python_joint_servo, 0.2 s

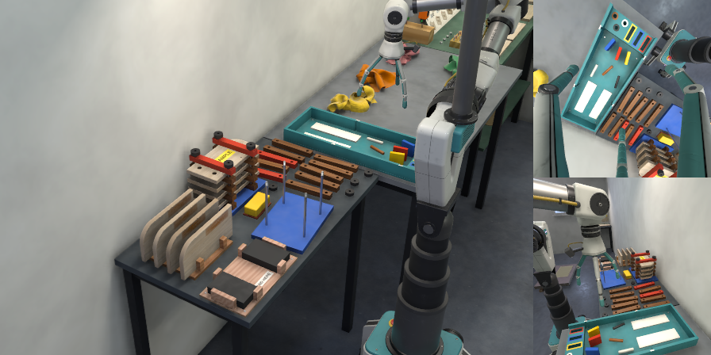R joints 16 121 -14 118 -63 79 108, 339 -398 291, 0 0 -100, 0 100 0, 175, tips 0 -96 200, 83 48 200, -83 48 200. Torso joints 359. Base. Camera -404 1672 1437, 42 -71 -57, -86 -51 0
arm.servo_j([0.280, 2.105, -0.237, 2.059, -1.092, 1.374, 1.879])
arm.gripper.move(0.175)
arm.move_thumb(0.000, -0.096, 0.200)
arm.move_index(0.083, 0.048, 0.200)
arm.move_middle(-0.083, 0.048, 0.200)
torso.move(0.359)
base.move(0.000, 0.000, 0.000)

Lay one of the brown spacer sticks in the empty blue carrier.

arm.servo_j([0.286, 2.102, -0.246, 2.055, -1.094, 1.375, 1.873])
base.move(-0.020, -0.014, 0.087)
